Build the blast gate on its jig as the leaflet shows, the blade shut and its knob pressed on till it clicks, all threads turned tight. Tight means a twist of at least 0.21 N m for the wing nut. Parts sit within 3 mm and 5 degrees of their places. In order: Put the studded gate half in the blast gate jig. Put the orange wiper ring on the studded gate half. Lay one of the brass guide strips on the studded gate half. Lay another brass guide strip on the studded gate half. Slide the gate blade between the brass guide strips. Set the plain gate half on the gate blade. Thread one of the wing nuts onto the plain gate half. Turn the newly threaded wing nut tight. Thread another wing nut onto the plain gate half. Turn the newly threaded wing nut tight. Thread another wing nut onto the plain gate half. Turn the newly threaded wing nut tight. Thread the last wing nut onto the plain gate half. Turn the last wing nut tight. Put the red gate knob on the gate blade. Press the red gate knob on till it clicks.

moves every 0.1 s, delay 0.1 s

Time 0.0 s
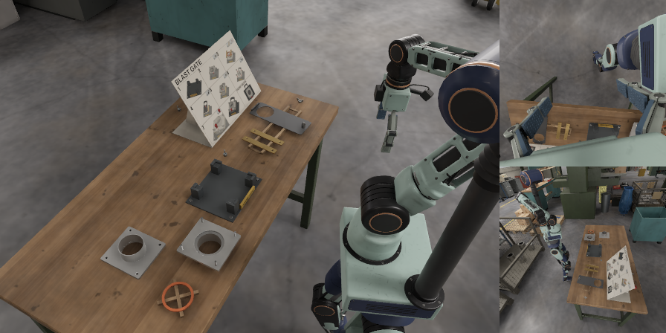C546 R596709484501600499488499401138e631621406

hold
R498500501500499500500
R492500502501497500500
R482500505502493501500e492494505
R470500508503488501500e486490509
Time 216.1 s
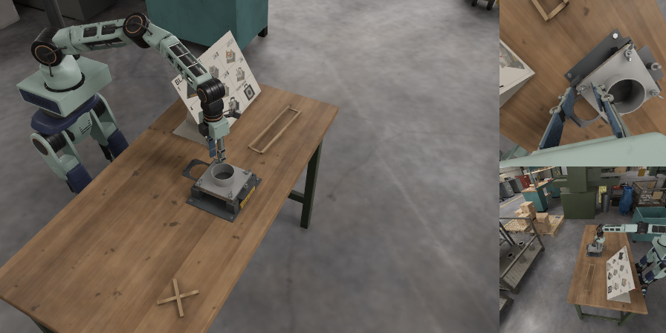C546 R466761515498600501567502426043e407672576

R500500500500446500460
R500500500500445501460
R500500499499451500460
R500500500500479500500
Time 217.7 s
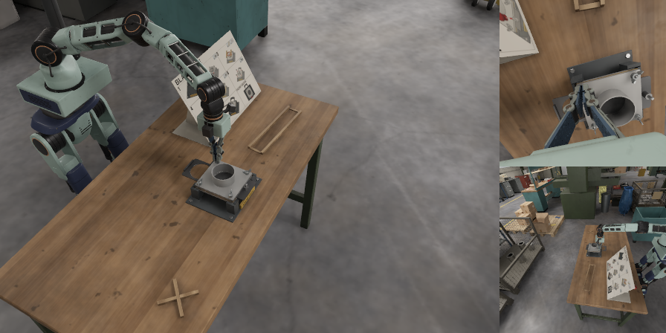C546 R466761515499600500588501452002e406670576

hold
hold
hold
hold
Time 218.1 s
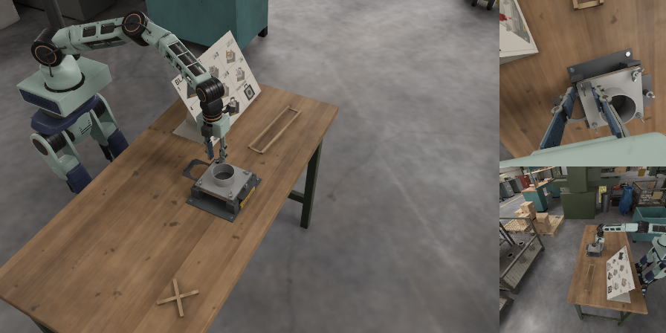C546 R466761515499600500587501451038e406670576

R500499500
R500491500
R500482500
R500479500
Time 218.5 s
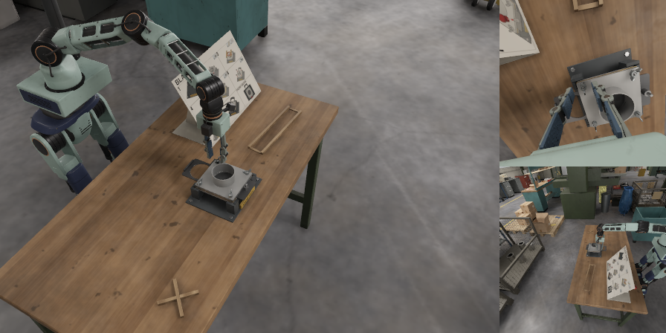C546 R466759515499600500587501451043e406669576

R500481500
R500489500
hold
hold
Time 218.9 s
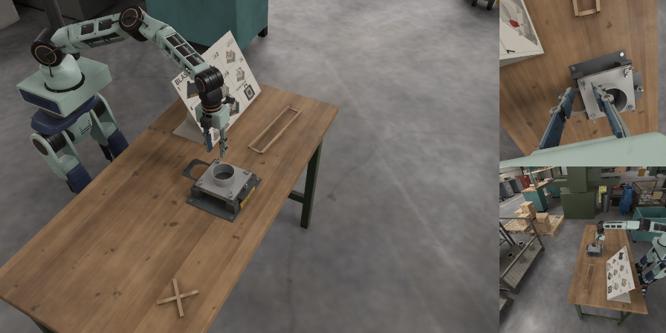C546 R466752515499600500587501451043e405666576

R498489506501500500500
R496477514503500499503
R493470528505500498503
R491471540506499497500e489469529
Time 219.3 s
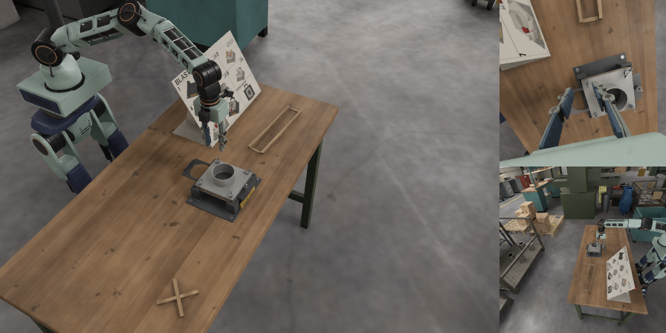C546 R465746519500600503587501451046e404662578

R490471546507499496500e487468531
R489470547508500497500
R489470545508500497500
R490471545508500497503
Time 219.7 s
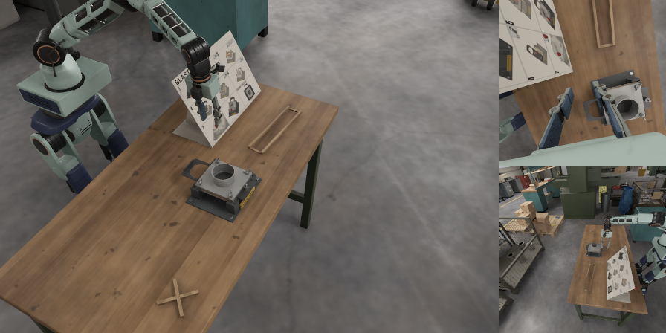C546 R461733539507599513587501451046e398648591

R490471546508500497500
R489470546508499497500
R489470546508499497500
R489471546508500497500
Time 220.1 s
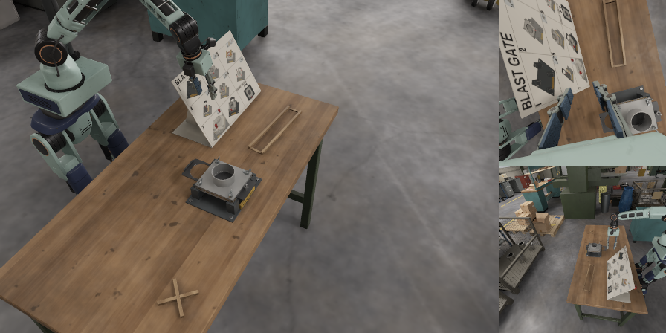C546 R456720559513596524588500452049e387634600

R489473547508500497500
R489476549508499496503e470479514
R489483551509499496500e470481513
R488490553509499496503e470482510
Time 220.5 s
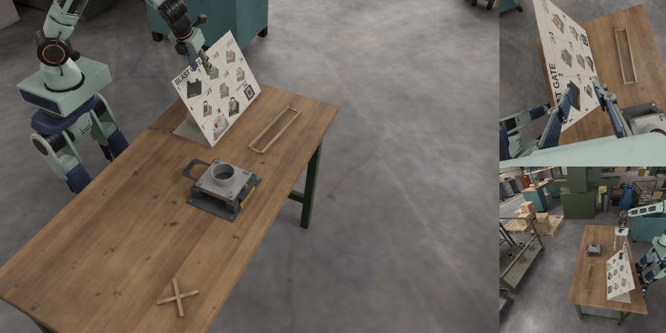C546 R452709580519592535588500452052e373623607

R488496553509500496500e471484507
R488499553509500496500e472486504
R488500553509499496500e473487502
R488500553509499496503e475489500
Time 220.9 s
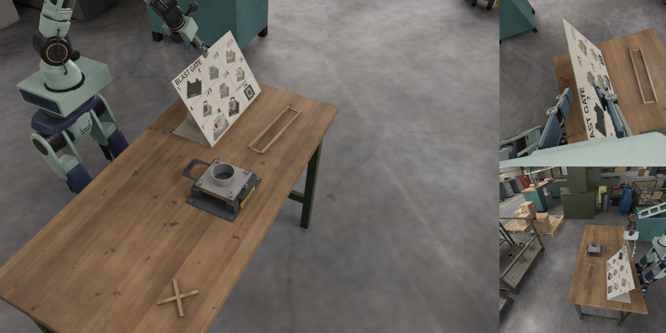C546 R447707603525585546588500452053e359615611

R487501554510499496500e476490498
R488504552509500496500e481492498
R490518546508500496500e493498504
R491533537506499497500e507506512
